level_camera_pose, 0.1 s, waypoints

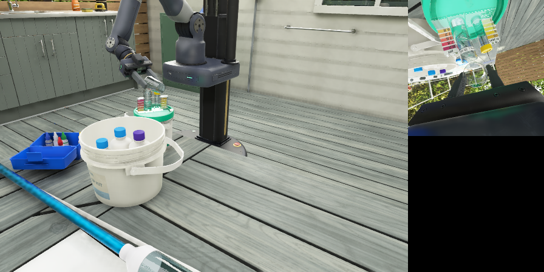R -186 267 1007, 64 49 -59, 68 0 74, 49. Camera 527, 1 43 91, 100 -2 0
R454567502564549441568500574049

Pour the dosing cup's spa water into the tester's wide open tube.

R454567502565546440568501574046
